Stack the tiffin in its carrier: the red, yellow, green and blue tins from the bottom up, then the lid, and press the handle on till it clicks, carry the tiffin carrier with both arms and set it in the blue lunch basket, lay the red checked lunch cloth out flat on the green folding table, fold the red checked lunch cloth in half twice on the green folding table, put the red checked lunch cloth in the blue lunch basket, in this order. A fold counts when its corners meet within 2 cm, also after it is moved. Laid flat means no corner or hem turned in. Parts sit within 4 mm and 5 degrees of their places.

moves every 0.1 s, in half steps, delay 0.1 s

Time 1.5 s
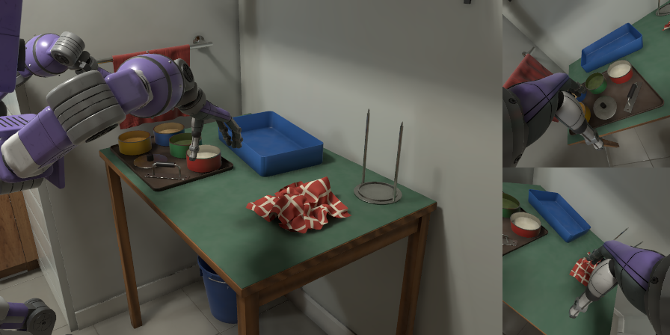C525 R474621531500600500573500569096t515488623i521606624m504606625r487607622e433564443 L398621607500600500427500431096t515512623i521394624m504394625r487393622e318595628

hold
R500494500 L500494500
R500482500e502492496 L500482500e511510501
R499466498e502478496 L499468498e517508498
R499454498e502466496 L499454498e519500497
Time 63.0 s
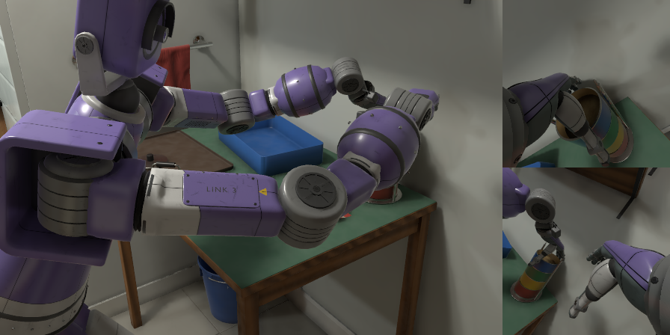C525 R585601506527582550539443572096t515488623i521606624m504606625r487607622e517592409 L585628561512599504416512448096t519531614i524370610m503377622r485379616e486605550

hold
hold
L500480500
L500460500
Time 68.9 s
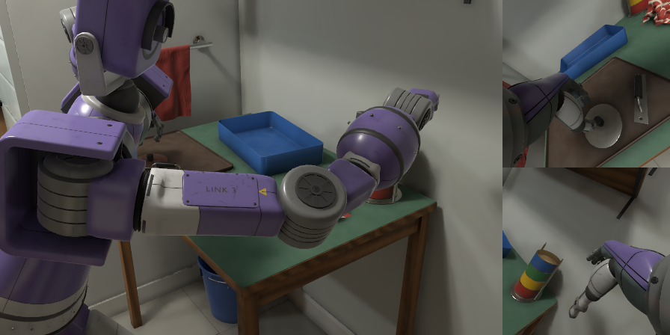C525 R585601506527582550539443572096t515488623i521606624m504606625r487607622e517592409 L415650621507600502411507455037t515479624i524427625m506427625r490459566e400553562

hold
L498518501t500499500m500501500
L494538502t500495500i500504500m500505500
L495552504
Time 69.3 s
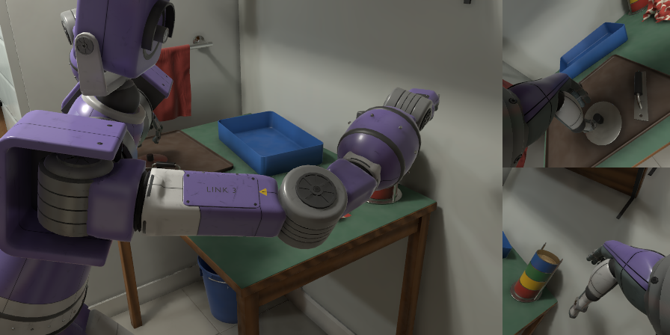C525 R585601506527582550539443572096t515488623i521606624m504606625r487607622e517592409 L415654621506600503411507455035t515478624i524428625m506429625r490459566e399556563

L497554503t500495500i500504500m500505500
L498546501t500495500i500504500m500505500
L500534500t500496500i500504500m500505500
Lt500496500i500504500m500505500
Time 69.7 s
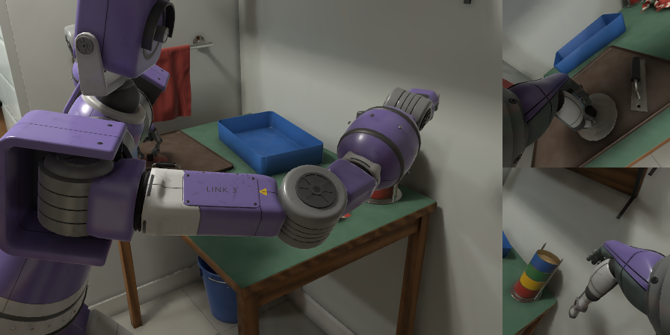C525 R585601506527582550539443572096t515488623i521606624m504606625r487607622e517592409 L414664622507600503411507455023t515472624i524433625m506435625r490459566e399564565

L500506500t500496500i500505500m500505500
Lt500496500i500505500m500505500
Lt500495500i500505500m500505500
Lt500496499i500501500m500502499r500500499
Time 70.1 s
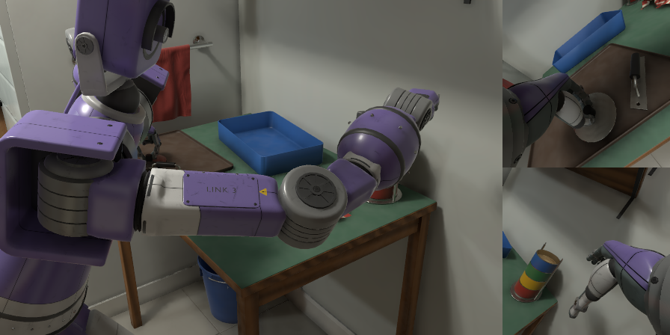C525 R585601506527582550539443572096t515488623i521606624m504606625r487607622e517592409 L414664622506600503411507455016t515469625i524438626m506440626r490459566e399564565

Lt501488496i499504498m500505497r500500497
L500498497t502481493i498508497m499508496
L506482498t502480493i498509497m499509496r500500497
L514462495i498511497m499510496r500500497
L539452487m500509496
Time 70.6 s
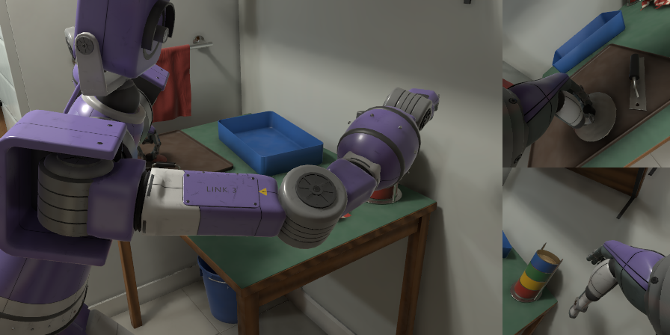C525 R585601506527582550539443572096t515488623i521606624m504606625r487607622e517592409 L415663622506600503411507455013t516467624i524437625m506441625r490459563e399563565

L567450476500498500500r500500497
L590454469r500500497
L597458465
L600460465t501481493r500499497
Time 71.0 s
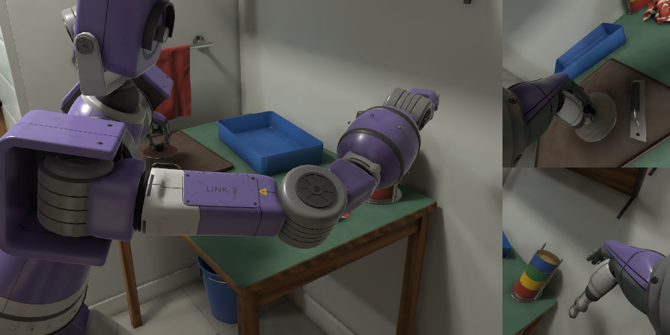C525 R585601506527582550539443572096t515488623i521606624m504606625r487607622e517592409 L429652617506600503411506454013t516467624i524437626m506441625r490459559e402548561

L600460465
L600460465500498497500
L597462465i498511496r499499499
L598462467500498500500
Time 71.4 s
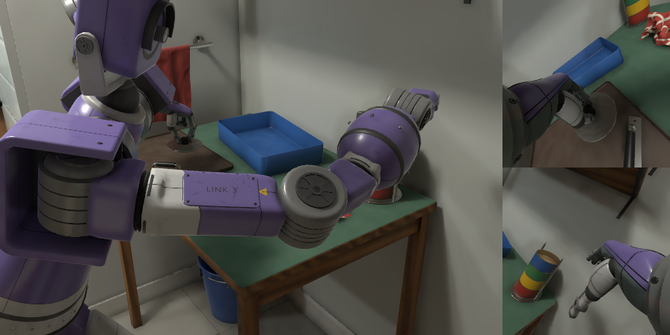C525 R585601506527582550539443572096t515488623i521606624m504606625r487607622e517592409 L450644610506600503412507454013t516467624i524437626m506441625r490458557e405540558

L600462465500498500500
L600462465
L597462465
L598462467
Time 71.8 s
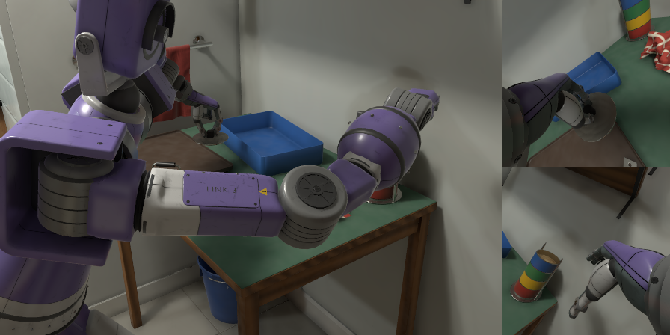C525 R585601506527582550539443572096t515488623i521606624m504606625r487607622e517592409 L471636603506600503412507453013t515467624i524437625m506441625r489458556e412535557

L598462467499498498500
L600462465
L600460465
L600460465502498499500
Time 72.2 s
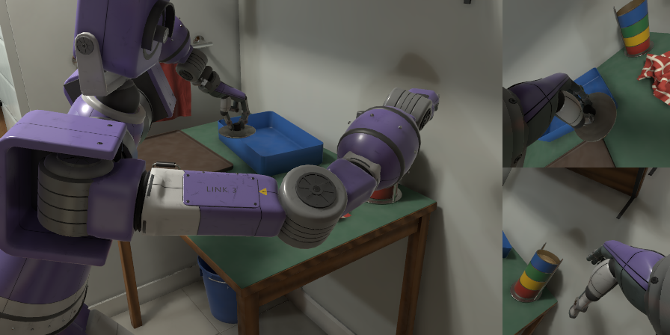C525 R585601506527582550539443572096t515488623i521606624m504606625r487607622e517592409 L491629596506600503413506452013t515467624i524437625m506441625r489458556e423529556

L598460467
L598460467
L597462468
L577470472
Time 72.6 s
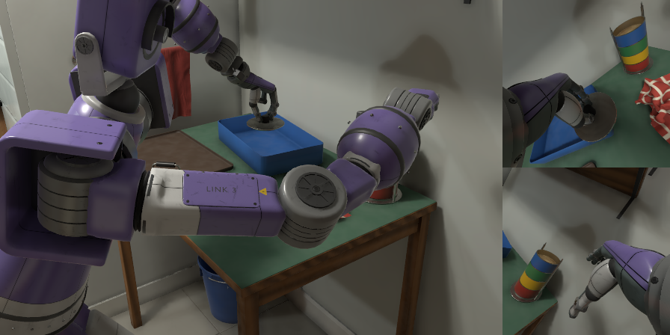C525 R585601506527582550539443572096t515488623i521606624m504606625r487607622e517592409 L512621589506600503413507451013t515467624i524437625m506441625r489458556e441523552

L552478481
L540482488500498497500
L537484491e513502499
L538486488t500482494m500508497r500499499e495514518
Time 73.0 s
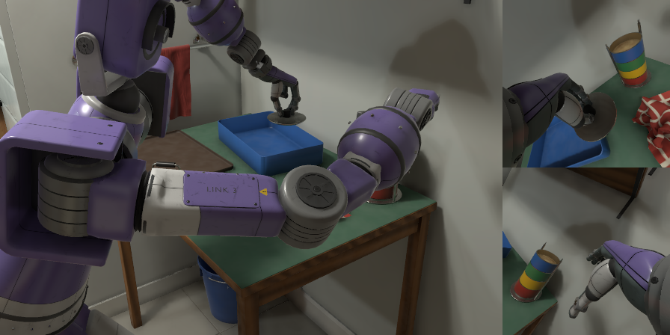C525 R585601506527582550539443572096t515488623i521606624m504606625r487607622e517592409 L523616585507600504414508450013t515467624i524437625m506441625r489458556e450521547

L552480481498500501500e490526531
L577468472e500536537
L597462465500500500500e519546539
L601462467502498499500e541544528
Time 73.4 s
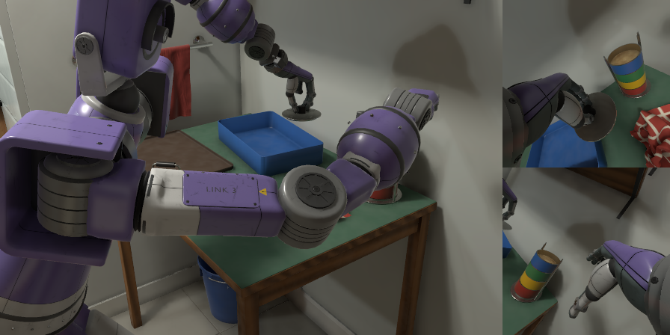C525 R585601506527582550539443572096t515488623i521606624m504606625r487607622e517592409 L536611580506600503414506450013t514467624i524438625m506441625r489457555e450528554

L601468467e557540514
L603472465e573530495
L606480463500498497500e584532487
L607488461e588534479
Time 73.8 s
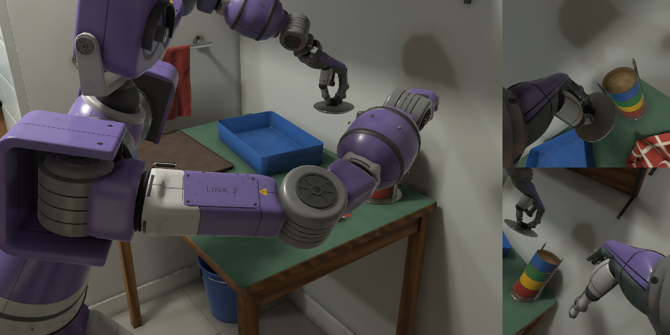C525 R585601506527582550539443572096t515488623i521606624m504606625r487607622e517592409 L557605574505600504414506449013t514467624i524438625m506441625r489457555e465535554

L603496463e586542477
L600500462e585552476
L583502470e572552479
L561502478499498498500e554540479
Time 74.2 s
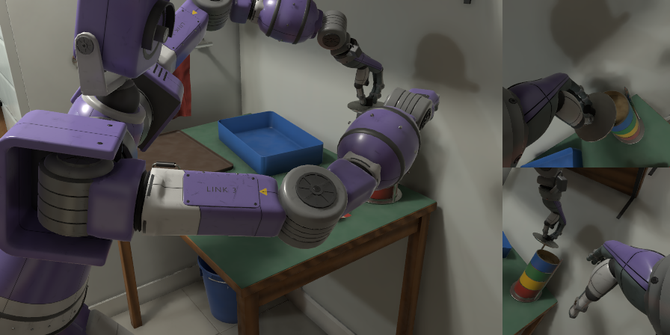C525 R585601506527582550539443572096t515488623i521606624m504606625r487607622e517592409 L578605566506600503415507448013t514467624i524438625m506441625r489457555e482545550

L533498489t502482494m499508496e529524488
L513498494
hold
hold
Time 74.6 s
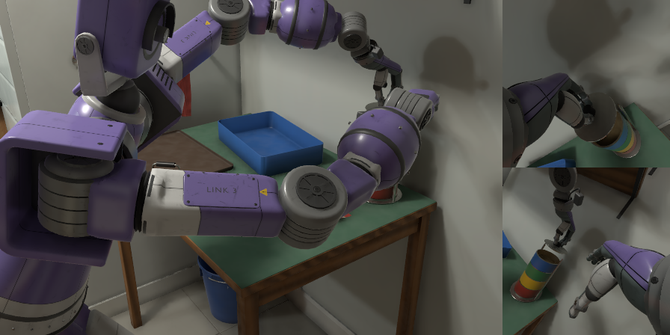C525 R585601506527582550539443572096t515488623i521606624m504606625r487607622e517592409 L584605564506600503415507447013t514467624i524438625m506441625r489457555e486548548

hold
L498510501502500499500
L494522502503500497500
L496538501
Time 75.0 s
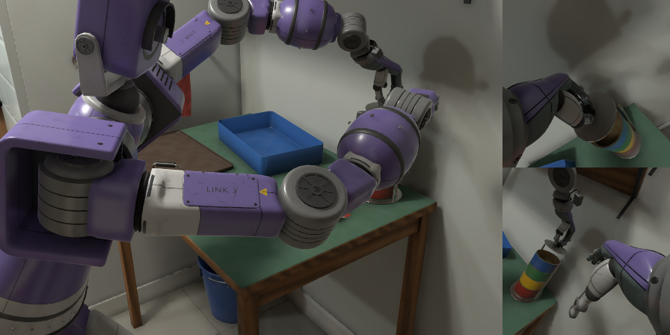C525 R585601506527582550539443572096t515488623i521606624m504606625r487607622e517592409 L584606564507600504415508447013t514467624i523438625m505441625r489457555e485548548

L498544501
L500542500
L500536500e505518506
L500530500e507520508
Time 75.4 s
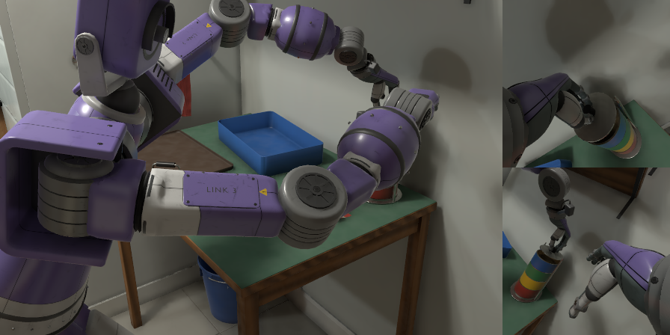C525 R585601506527582550539443572096t515488623i521606624m504606625r487607622e517592409 L584615565507600504415508447013t514467624i523438625m505441625r489457555e486551549

L500524500e504518507
Le501510504
L499504498
hold
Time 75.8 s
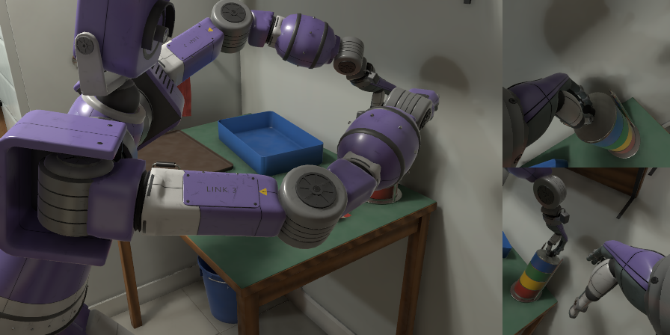C525 R585601506527582550539443572096t515488623i521606624m504606625r487607622e517592409 L584618565507600504415508447013t514467624i523438625m505441625r489457555e486553550

hold
Lt502486495i499509497m500506497
Lt501495499i500503499m500502499
Lt500501500i500499500m500499500
Lt500501500i499498500m500499500
Lt500502500i499498500m500498500
Lt500502500i500498500m500498500
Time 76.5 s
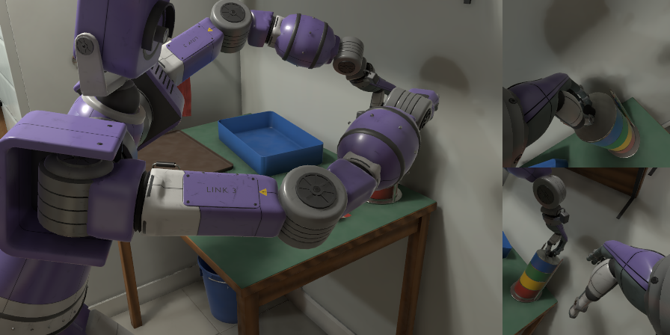C525 R585601506527582550539443572096t515488623i521606624m504606625r487607622e517592409 L583618564507600504415508447017t514469624i523435625m505440625r489457555e486553550

Lt500506500i500495500m500492500r500501502
Lt500510500i500493500m500490500r500501505
Lt501510500i500495500r500501505
Lt501508500m501496500r500501505
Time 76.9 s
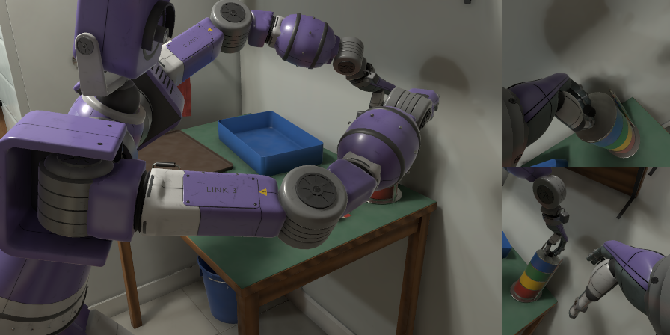C525 R585601506527582550539443572096t515488623i521606624m504606625r487607622e517592409 L583618564507600504415508448033t515477624i523429625m505430625r489458560e486553550

Lt501505500r500501505
Lr500501504
Lr501501504
hold
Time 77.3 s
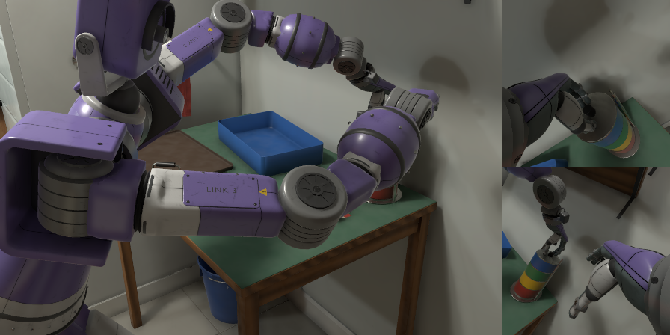C525 R585601506527582550539443572096t515488623i521606624m504606625r487607622e517592409 L583618564507600504415508447037t515481624i523429625m506429625r490459565e486553550

L500498500t500500501
L497480500
L489462496t500499500
L457460485t500497500
L420474472
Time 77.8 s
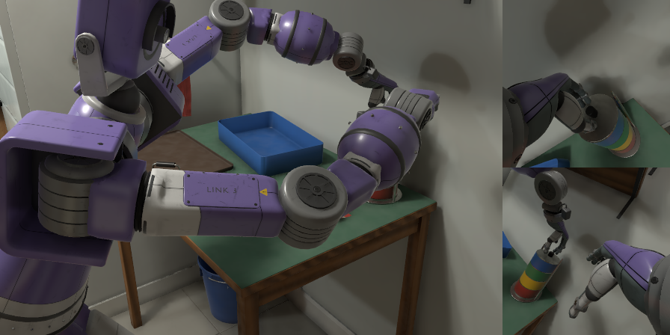C525 R585601506527582550539443572096t515488623i521606624m504606625r487607622e517592409 L582614564507600504415509447037t515480625i524429625m506429625r490460566e482549552

L396488469
L385500476500498503500
L383510491500492503500
L386518507498486501500
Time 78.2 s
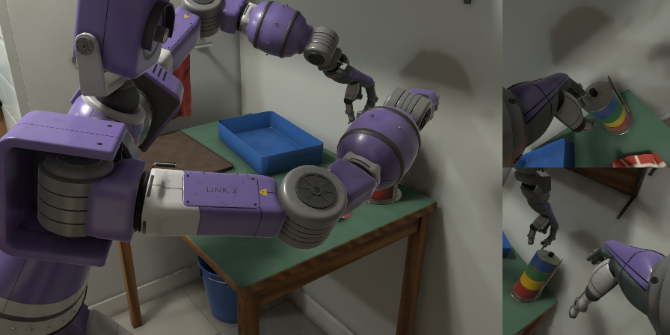C525 R585601506527582550539443572096t515488623i521606624m504606625r487607622e517592409 L560611558507600505416509447035t515478625i524429625m506429625r490460566e463546562

L388526521498480501500
L390528530501480502500
L416524526501484502500e427578541
L439518519500488503500e446576529
